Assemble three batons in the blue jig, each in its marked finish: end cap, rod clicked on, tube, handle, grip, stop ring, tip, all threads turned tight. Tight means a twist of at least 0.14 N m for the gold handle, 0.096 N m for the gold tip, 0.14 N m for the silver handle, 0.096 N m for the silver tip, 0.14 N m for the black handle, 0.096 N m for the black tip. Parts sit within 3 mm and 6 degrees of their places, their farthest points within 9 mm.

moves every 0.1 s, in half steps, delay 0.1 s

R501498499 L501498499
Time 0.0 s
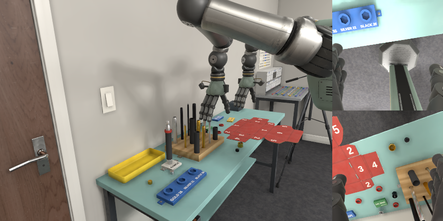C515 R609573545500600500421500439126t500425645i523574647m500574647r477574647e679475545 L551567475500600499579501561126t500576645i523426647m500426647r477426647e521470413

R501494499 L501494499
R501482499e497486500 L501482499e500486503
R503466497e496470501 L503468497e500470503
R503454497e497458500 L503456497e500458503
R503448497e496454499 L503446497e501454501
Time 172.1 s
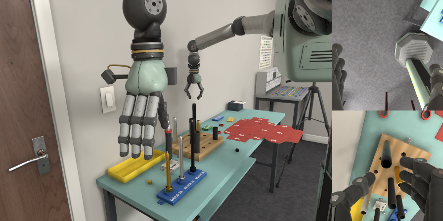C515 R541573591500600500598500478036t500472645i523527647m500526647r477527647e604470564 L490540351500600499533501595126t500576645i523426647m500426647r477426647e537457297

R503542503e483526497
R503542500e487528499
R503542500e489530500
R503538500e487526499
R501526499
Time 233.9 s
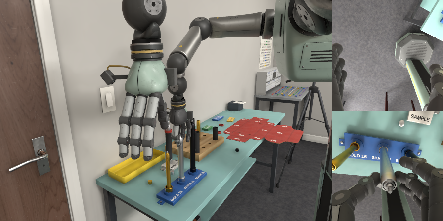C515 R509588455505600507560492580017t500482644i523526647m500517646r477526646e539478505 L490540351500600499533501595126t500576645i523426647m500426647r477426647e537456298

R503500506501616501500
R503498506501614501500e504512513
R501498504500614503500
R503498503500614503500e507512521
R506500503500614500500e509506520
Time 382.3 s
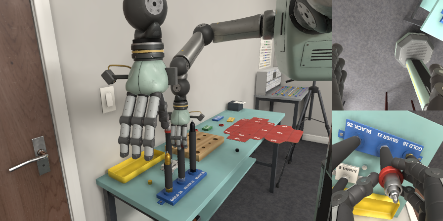C515 R510592455498600492474492404033t500478644i523515645m500530647r477514644e544482516 L490540351500600499533501595126t500576645i523426647m500426647r477426647e537455298

Rt500498500i500503500m500503500r500504500
R504496501t500492500i500511501m500505500r500512501
R504484501t500487501i500518502m500508500r500519502
R503468500i500514502m500506500r500515502
R501440501m500502499
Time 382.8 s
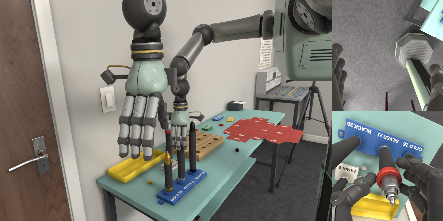C515 R510591455498600492474492404048t500470644i523527646m500535648r477527646e544480517 L490540351500600499533501595126t500576645i523426647m500426647r477426647e537455298

R504412507t500497500i500503500m500499499
R510392524m500498499e519430530
R519390547501500499500m500497500e530426541
R529412582504500499500e547438561
R537448613504500499500e563460576
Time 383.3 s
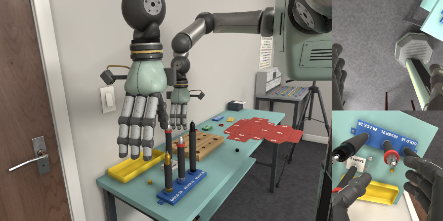C515 R512566463498600493474493404051t500466645i523532646m500534647r477533646e552463528 L490540351500600499533501595126t500576645i523426647m500426647r477426647e537455298

R542486628506500497500e567482577
R542516631506500497500e567504572
R539546617506500497500e557520559
R533566597
R523572565504500499500
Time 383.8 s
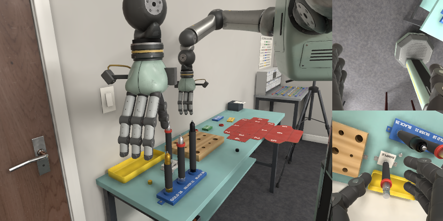C515 R522569496500600498474498403050t500466645i523533646m500533647r477533646e570465547 L490540352500600499533501595126t500576645i523426647m500426647r477426647e537455298

R514570537
R507552516
R503530506
R503514500
R503504500
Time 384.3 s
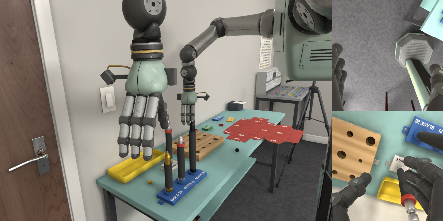C515 R524583503500600499474499403050t500466645i523533646m500533647r477533646e570472548 L490540351500600499533501595126t500576645i523426647m500426647r477426647e537455298

hold
hold
B501499500
B506496496
B517488489
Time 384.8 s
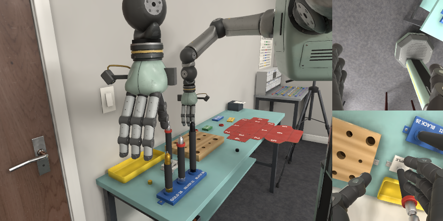C515 R524582505500600500473500404050t500466645i523533646m500533647r477533646e570472549 L489540353500600500533500594126t500576645i523426647m500426647r477426647e536455299

B528480482
B538472476
B543468471
B545466470
B544467471
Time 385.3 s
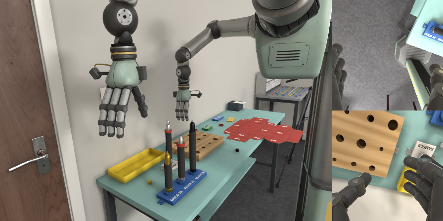C515 R518584539500600499463499407050t500466645i523533646m500533647r477533646e569472574 L467540392500600499543501590126t500576645i523426647m500426647r477426647e511455329

B540471474
B532477479
B522484485
B511492492
hold
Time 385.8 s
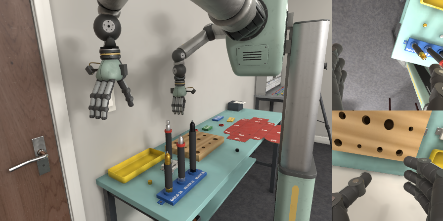C515 R517583558500600499458499409050t500466645i523533646m500533647r477533646e570472594 L458540414500600499548501588126t500576645i523426647m500426647r477426647e495456351

hold
hold
hold
hold
hold
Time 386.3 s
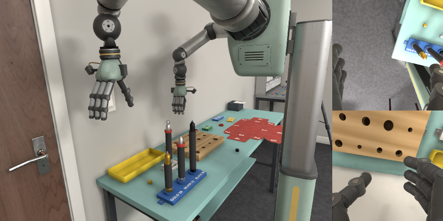C515 R517583556500600500458500409050t500466645i523533646m500533647r477533646e569472593 L458540412500600499548501588126t500576645i523426647m500426647r477426647e495455352

hold
hold
hold
R507486504
R511480517
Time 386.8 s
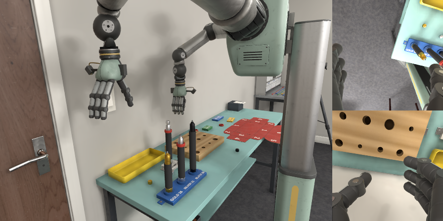C515 R517581557500600500458499409050t500466645i523533646m500533647r477533646e570471594 L458540412500600499548501588126t500576645i523426647m500426647r477426647e495456351

R524488547500496500500
R540506576500494500500
R553528600500492500500
R560546610499490501500e578530526
R563558616500490500500e577542522 Le497494506
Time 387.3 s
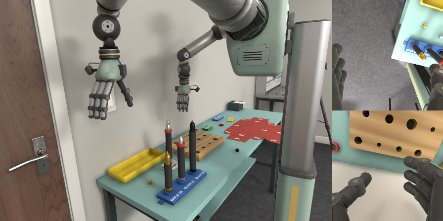C515 R529588581500600499465499406050t500466645i523533646m500533647r477533646e587474600 L458540412500600499548501588126t500576645i523426647m500426647r477426647e495455352

R562566614500490500500e567550512
R560574613500488500500
R557576607501488501500
R552582596501490501500e518546498
R544586583503492500500
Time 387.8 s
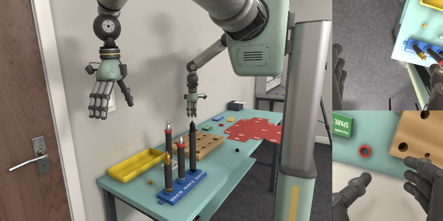C515 R543607608500600499473499404050t500466645i523533646m500533647r477533646e600486602 L458540412500600499548501588126t500576645i523426647m500426647r477426647e495455352

R533580561503492500500
R519566535501494501500
R510550515501496501500
R506532506
R503512500
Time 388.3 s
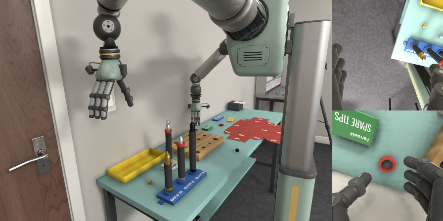C515 R548624618500600500478500402050t500466645i523533646m500533647r477533646e596496600 L458540413500600499548501588126t500576645i523426647m500426647r477426647e495455352

hold
R501498499
hold
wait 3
R500498497
hold
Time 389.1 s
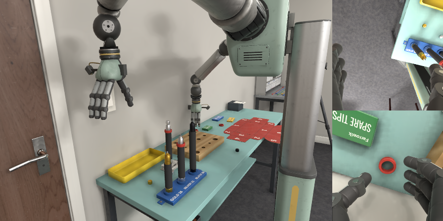C515 R547624618500600500478500402050t500466645i523533646m500533647r477533646e596496600 L458540412500600499548501588126t500576645i523426647m500426647r477426647e495455352

hold
hold
R500504500
R497514500
R496524499
R494532500
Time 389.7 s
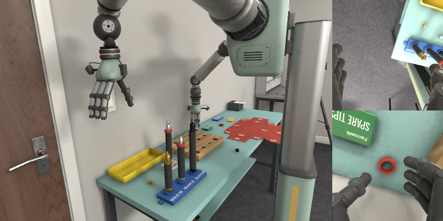C515 R547628618500600500478500402050t500466645i523533646m500533647r477533646e593498599 L458540412500600499548501588126t500576645i523426647m500426647r477426647e495455352

R496536501
R500536500
R503528500
R501518499
hold
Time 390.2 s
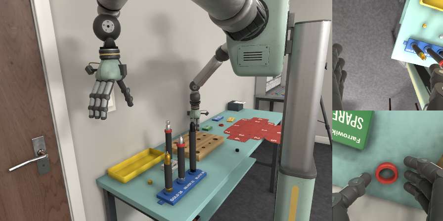C515 R546636618500600500478500402050t500466645i523533646m500533647r477533646e589505596 L458540412500600499548501588126t500576645i523426647m500426647r477426647e495455352

hold
hold
R503500500t500503500i500497500m500496500r500497500
R503502500500502500500t500507500i500493500m500493500r500493500
R501500499t500510500i500490500m500490500r500490500
R501500499500498500500t500502500i500499500m500499500r500500501
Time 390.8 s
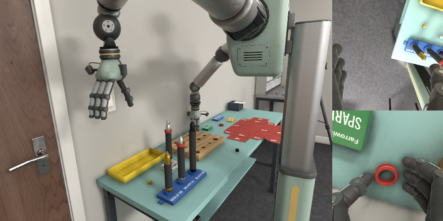C515 R546636618500600500477500403040t500471645i523527646m500528647r477527646e589505596 L458540412500600499548501588126t500576645i523426647m500426647r477426647e495455352

Rt500504500i500498500m500497500r500498500
Rt500508498i500496499m500495499r500496499
R503500500t500511497i500493499m500493499r500494499
Rt500510498
Rt500508498i500496499m500492498r500496499
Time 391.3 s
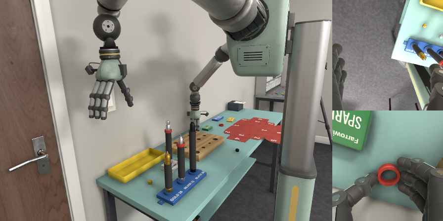C515 R546636618500600500478500402031t500477644i523520646m500526647r477521646e589505596 L458540412500600499548501588126t500576645i523426647m500426647r477426647e495455352

R501498499i500497499m500491498r500496499
R501488496t500507498i500497500m500490498
R501472493
R497446480m500489498
R496428462e523446520
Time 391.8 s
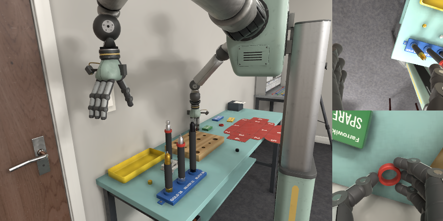C515 R546631616500600500478500402031t500478644i523517645m500527647r477518645e592501598 L458540413500600499548501588126t500576645i523426647m500426647r477426647e495455352

R490414436
R485412412
R481418394
R478426386
R478432380
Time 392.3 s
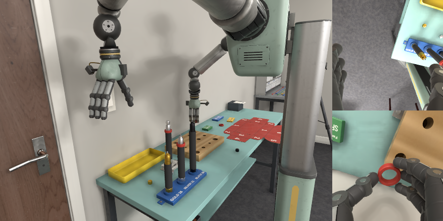C515 R540606589499600500478500402031t500478644i523517645m500527647r477518645e599488602 L458540412500600499548501588126t500576645i523426647m500426647r477426647e495455352

R478434377e466478497
R478436380500500500500e449482492
R478438377e436484488
R478440377
R477438379
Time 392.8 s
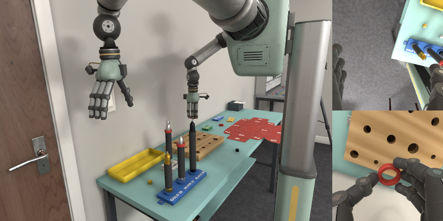C515 R534591559499600501478500402031t500478644i523517645m500527647r477518645e585483600 L458540412500600499548501588126t500576645i523426647m500426647r477426647e495455352

R478440377e404482464
R477440379i500499500m500488497e388458451 Le496498504
R477442379e385442437
R479442376e385438420
R478440374500500500500e392438407
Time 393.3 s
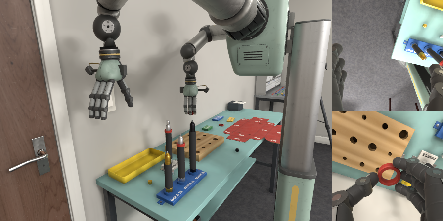C515 R528575525500600500478500402031t500478644i523516645m500526647r477518645e556471585 L458540412500600499548501588126t500576645i523426647m500426647r477426647e495455352

R478444374e403438399
R478446374e417448396
R478448374e430442386
R479458381e444450389
R480466390
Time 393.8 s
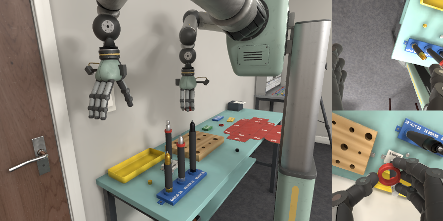C515 R522561490500600501478501402031t500478644i523516645m500526647r477518645e534456555 L458540412500600499548501588126t500576645i523426647m500426647r477426647e495455352

R485482407
R490496428
R493508456
R497512477
R501508493
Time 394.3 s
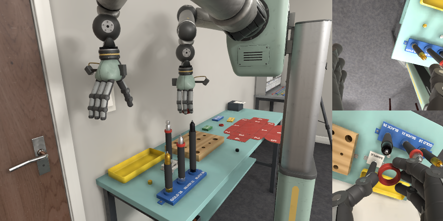C515 R518560473500600500478500402031t500478644i523516645m500526647r477518645e528457539 L458540412500600499548501588126t500576645i523426647m500426647r477426647e495455352

R504502499
hold
hold
L503498500
hold
R503500503
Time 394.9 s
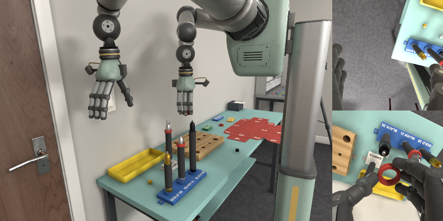C515 R518561472500600500478500402031t500478644i523516645m500526647r477518645e528457539 L458540412500600499548501588126t500576645i523426647m500426647r477426647e495455352

hold
hold
R504498501
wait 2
R506502503t500507499m500487496r500499500
R509504503
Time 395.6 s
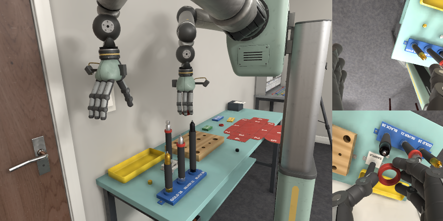C515 R518561473500600500478500402031t500478644i523516645m500526647r477518645e528458539 L458540412500600499548501588126t500576645i523426647m500426647r477426647e495455352

R513510501497500500500
R516514501496500501500
R520518503496500501500
R521518504494500500500
R518518504
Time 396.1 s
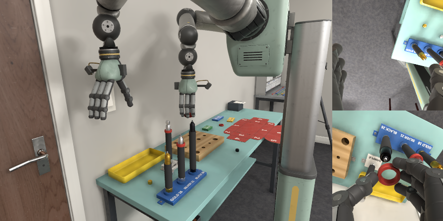C515 R522565473500600497478497402031t500477645i523516645m500526647r477517645e528461542 L458540412500600499548501588126t500576645i523426647m500426647r477426647e495455352

R516516504496500501500
R513512501
R510508501497500500500
R507510501
R504514501
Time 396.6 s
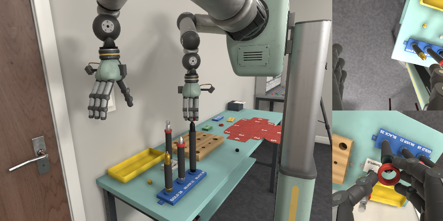C515 R524569473499600494478494403031t500477645i523516645m500526647r477517645e528465544 L458540412500600499548501588126t500576645i523426647m500426647r477426647e495455352

R503514500
R503512500
R503512500
R503510500e499504496
R504508501e499502496
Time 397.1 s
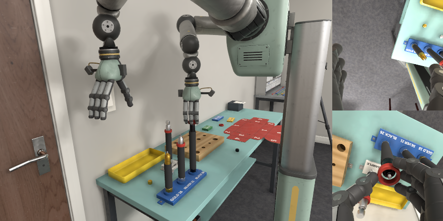C515 R524572473500600494478494403031t500477645i523516645m500526647r477517645e527467544 L458540412500600499548501588126t500576645i523426647m500426647r477426647e495455352

R503508503e499502496
hold
hold
hold
R503498500
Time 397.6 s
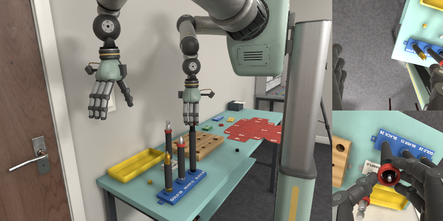C515 R524573473499600494478494403031t500477645i523516645m500526647r477517645e527467543 L458540412500600499548501588126t500576645i523426647m500426647r477426647e495455352

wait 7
Rt500508498i500499500m500488497r500499500
Rt500504499m500494499
Rt500499500i500501500m500500501r500501500
Rm500501500
Rt500499500i500502500r500502500
Rt500499500i500502500m500500499r500502500
Rt500498500i500503500m500501499r500502500
Rt500494500i500506500m500505499r500507500
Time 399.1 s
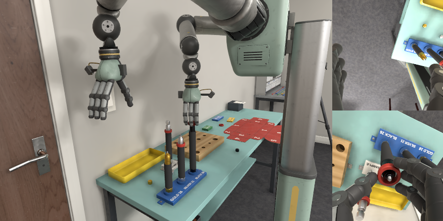C515 R524573473499600494478494403035t500475645i523518645m500528647r477519645e527467543 L458540412500600499548501588126t500576645i523426647m500426647r477426647e495455352

Rt500492500i500510501m500507500r500509501
Rt500494500i500510501m500504500r500509501
Rt500497500m500501500r500506501
Rm500498500
Rr500502501
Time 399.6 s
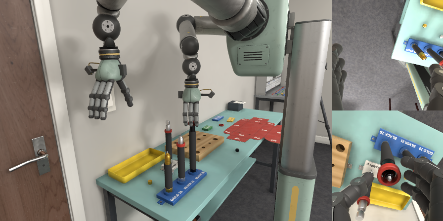C515 R524573473499600494478494403046t500469645i523529646m500532646r477529646e527467543 L458540412500600499548501588126t500576645i523426647m500426647r477426647e495455352

Rm500497500
R503502500503500500500m500498500
R504504499506500500500
R503504497508500500500
R501502496
R503500497506500500500
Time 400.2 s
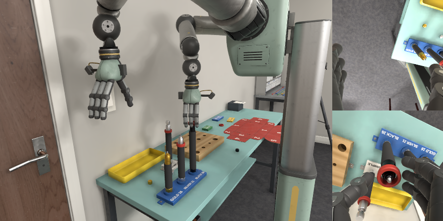C515 R524574473500600498478498402044t500469645i523529646m500530646r477530647e526467539 L458540412500600499548501588126t500576645i523426647m500426647r477426647e495455352

hold
hold
Rr500499500
Rt500504500i500497500m500496500r500496500
Rt500507500i500493500m500493500r500492500
